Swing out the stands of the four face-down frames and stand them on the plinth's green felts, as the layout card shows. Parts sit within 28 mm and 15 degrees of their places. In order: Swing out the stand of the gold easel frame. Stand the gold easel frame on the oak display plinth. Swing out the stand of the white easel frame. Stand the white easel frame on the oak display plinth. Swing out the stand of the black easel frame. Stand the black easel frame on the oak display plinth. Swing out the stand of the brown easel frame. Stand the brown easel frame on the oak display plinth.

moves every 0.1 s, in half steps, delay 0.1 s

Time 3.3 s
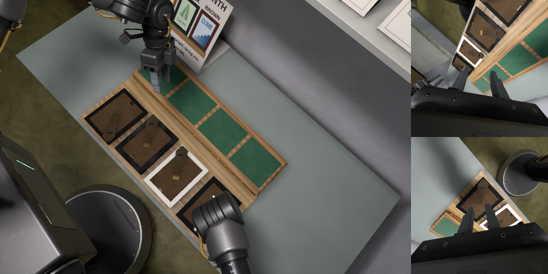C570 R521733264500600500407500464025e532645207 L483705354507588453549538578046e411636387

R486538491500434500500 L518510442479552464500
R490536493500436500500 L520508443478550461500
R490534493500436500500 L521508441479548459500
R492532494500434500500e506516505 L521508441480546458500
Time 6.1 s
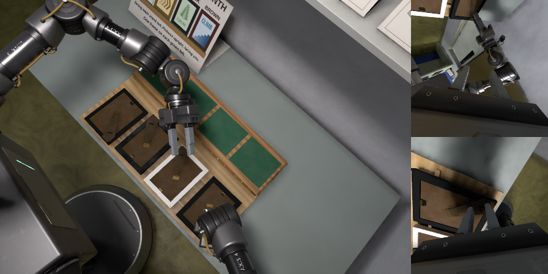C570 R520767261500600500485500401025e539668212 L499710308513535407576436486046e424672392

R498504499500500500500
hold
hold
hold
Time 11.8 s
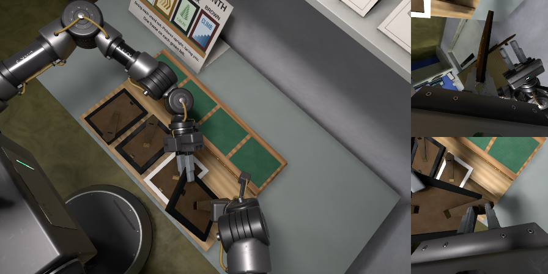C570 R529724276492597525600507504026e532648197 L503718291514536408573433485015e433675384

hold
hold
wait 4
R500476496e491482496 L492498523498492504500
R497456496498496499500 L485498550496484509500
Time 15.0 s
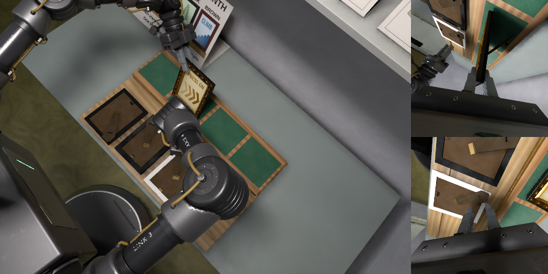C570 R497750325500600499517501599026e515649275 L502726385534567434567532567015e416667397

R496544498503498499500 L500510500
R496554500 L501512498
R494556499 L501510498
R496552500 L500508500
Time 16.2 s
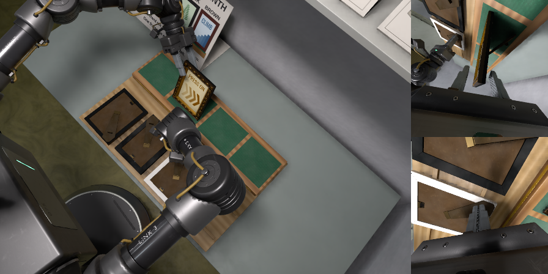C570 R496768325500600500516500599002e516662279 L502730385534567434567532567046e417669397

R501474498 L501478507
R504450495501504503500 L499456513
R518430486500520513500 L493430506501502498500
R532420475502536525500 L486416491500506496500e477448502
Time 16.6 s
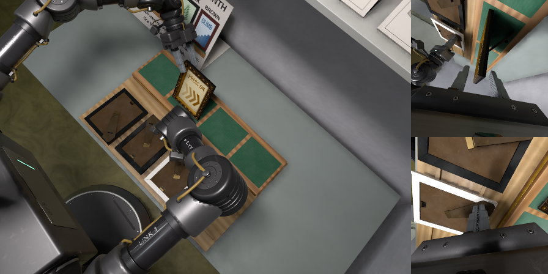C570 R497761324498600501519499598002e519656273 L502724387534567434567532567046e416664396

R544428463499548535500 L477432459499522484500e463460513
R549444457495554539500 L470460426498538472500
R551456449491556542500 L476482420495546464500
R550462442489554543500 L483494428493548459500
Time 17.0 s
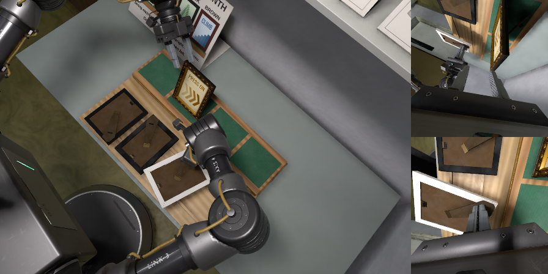C570 R506746316473596505552510585002e531656251 L497711376530561427583521552046e409659399

R547470434485552542500 L492500423492548456500
R544474426480550542500 L498500411490546456500
R539478417477548544500 L503500400490542456500
R536484413475544544500 L506500397488538455500
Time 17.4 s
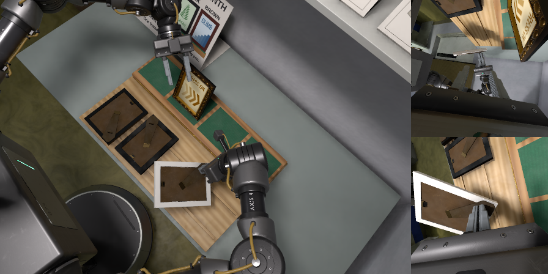C570 R516740301447584510573539556002e538662231 L496711358520548415598493519046e411665400

R532488413474538541500 L513502393487536456500
R526488422474532536500 L516504390486532458500
R518492438477524529500 L518504387486528458500
R511496457484516519500 L520504388486526460500
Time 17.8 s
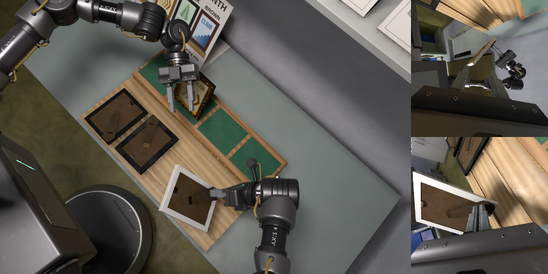C570 R523737283428568514569567526002e539666220 L499712334510535407593462496046e420674395

R504496478493508510500 L520504397486522465500
L518504409488516470500
L514502432491510478500
L509500453494506484500
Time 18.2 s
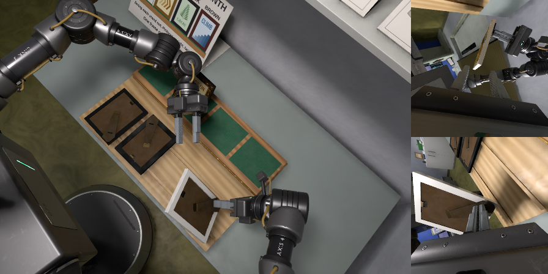C570 R524737279425564515566573519002e539666219 L503713313503524403579440487046e430681388

L505500476497504492500
hold
hold
R499500502499500502500
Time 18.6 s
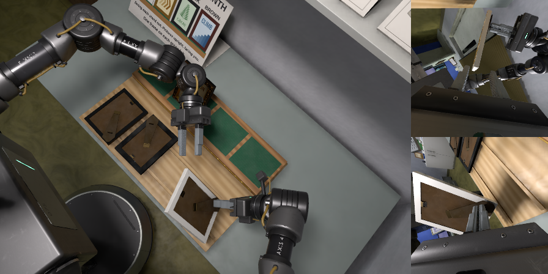C570 R524737279425564515566573519002e539666219 L504713308501522403575436486046e431682386

hold
R498498499
L498502499
L497506488502500496500
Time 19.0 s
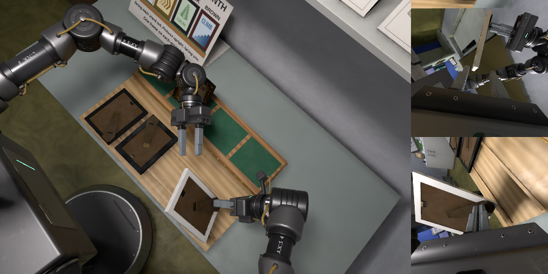C570 R524737279425564514566573519002e539666219 L504713308501522403575436486046e431682386

Re499498502 L497510474502498492500e504492497
L496514461502498490500e507496494
L495516449502500490500e510500489
L497516446e517504482
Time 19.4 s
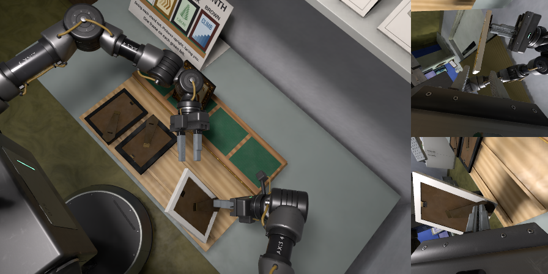C570 R524737279425564514566573519002e539666219 L503715302503524403572432486046e433681384

L500514449
R500498500 L501510461
L501508474500498500460
L499504488501498498460
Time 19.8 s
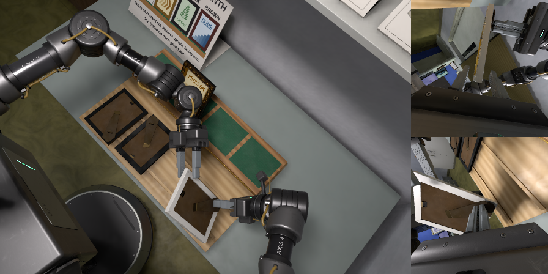C570 R524737279425564514566573519002e539666219 L503718293503524403571431485046e436682382

L497500496501500498460
L498498499500500500471
hold
hold
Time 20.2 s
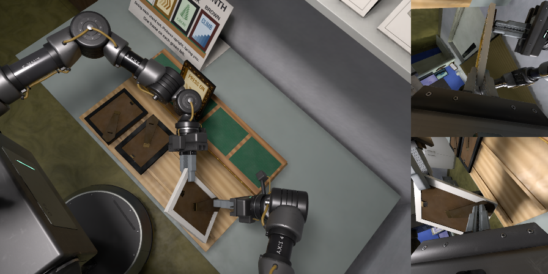C570 R524737279425564514566573519002e539666220 L503719291504524403571431485015e436683381

R500498500500500500500
R503494499501502489500
R508488497501506478500
R511478494503510466500
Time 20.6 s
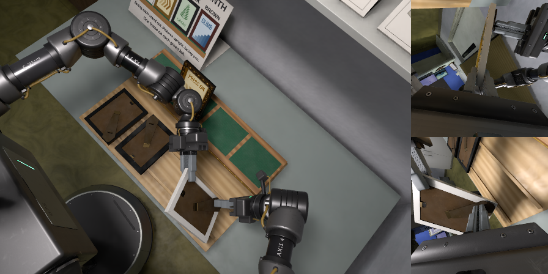C570 R525736279431570515572567518002e539664215 L503719291504524403570430486015e436683381

R515472492503512455500
R514468493503512451500
R512468493502512453500
R508466493504512453500e480460453
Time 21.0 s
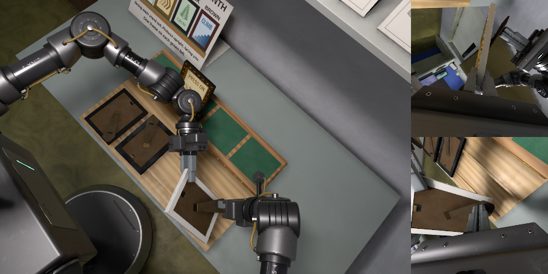C570 R528730277461590522592537511002e536658202 L503718291504524403570430486015e436683381

R506468492504512453500e481462465 L499500502
R503474493502510463500
R501482494501506474524
R501492498500502487500
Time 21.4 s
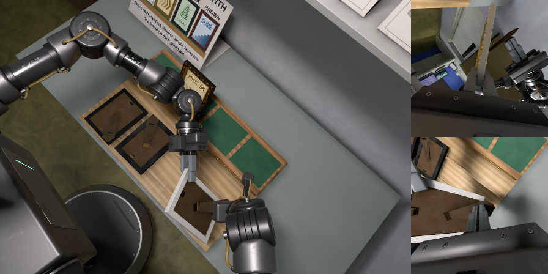C570 R529724276490596526600509504002e533651197 L503718291504524403570430486015e436683381

hold
hold
R498500499
hold
hold
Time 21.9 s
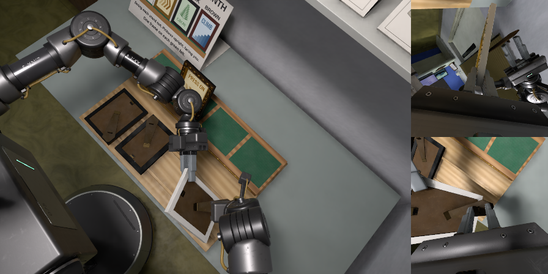C570 R529724276492596525600507504026e533651197 L503719291504525403571431485015e436682381

hold
R500484496 L487498518498496504500
R502466492 L472498540497490507500
R501450489 L456498566494482513500
R501446487 L444498582494478517500
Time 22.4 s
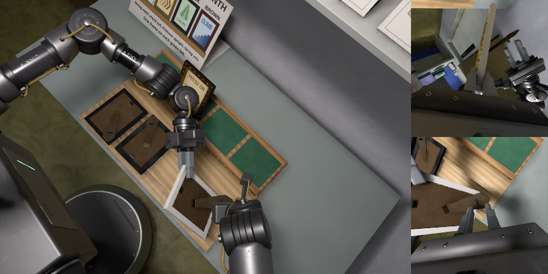C570 R529720275492596525600507504026e531649195 L500719296508524403574434490015e428683389

R501452489e484474486 L438496595494476522500
R502468492e486476491 L438496599495474524500e392494571
R503484495e493486497 L439496602494472526500e386490564
L440496604494472528500e384488554
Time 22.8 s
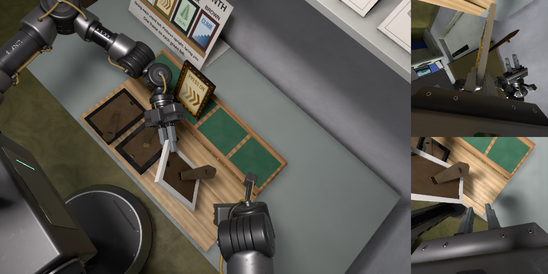C570 R530711273492596525600507504026e529644193 L487718317524524406585447508015e405681405

L442498605494470531500
L445498607495470533500
L450498607496470536500
L455496609495470539500
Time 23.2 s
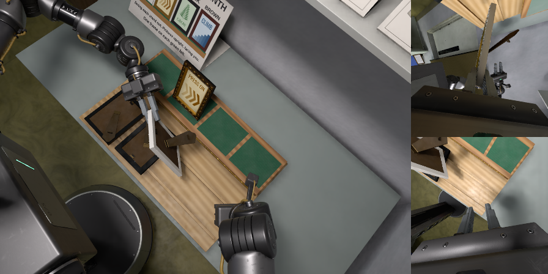C570 R530711273492596525600507504026e529644193 L474718341538529412591469529015e380678413

L462496610494468541500e422476506
L470500612495468544500e434472504
L479500611494470546500e461472499
L486502610493470548500
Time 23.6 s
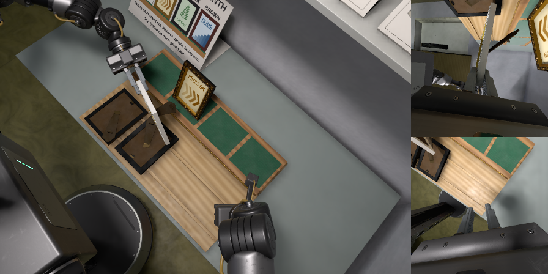C570 R530711272492596525600507504026e529644193 L466718364547540421586500551015e366673414

R500500500 L496508613493472548500
L501512615493476543500
L510516620495484529500
L518522617498492514500
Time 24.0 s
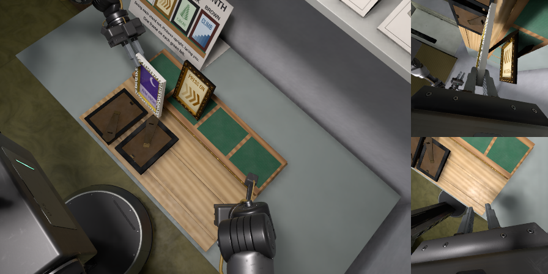C570 R530711273492596525600507504026e529644193 L465720389545552428570529565015e371668413

L529526602
L538524584
L536520559
L530512536
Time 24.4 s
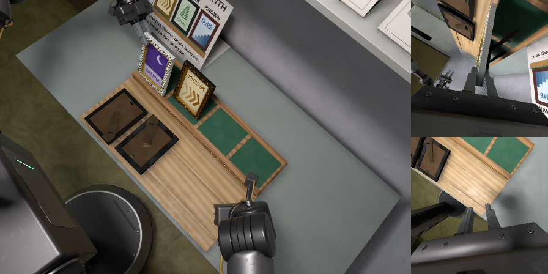C570 R530711273492596525600507504026e529644193 L471726410545554428568532566015e388670410

L517506515500500500500
hold
hold
hold
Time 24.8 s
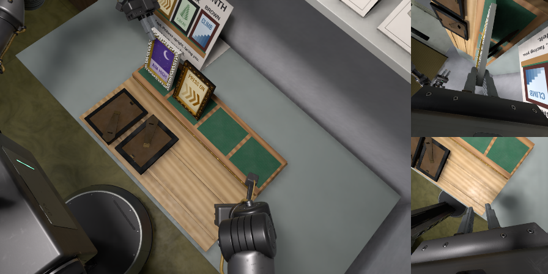C570 R530711273492596525600507504026e529644193 L474727413545554429567532567015e392671409

hold
L500498500
L500498500
hold
L500500500
hold
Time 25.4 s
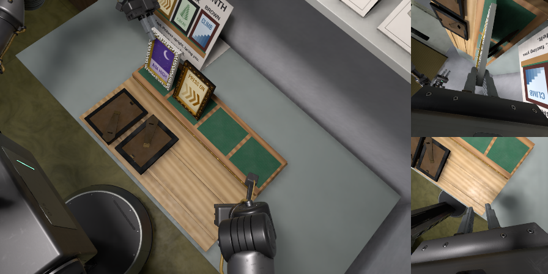C570 R530711273492596525600507504026e529644193 L474727413545554429567532567015e393671409

hold
hold
L498502499
L498506499
L498510499498498499500
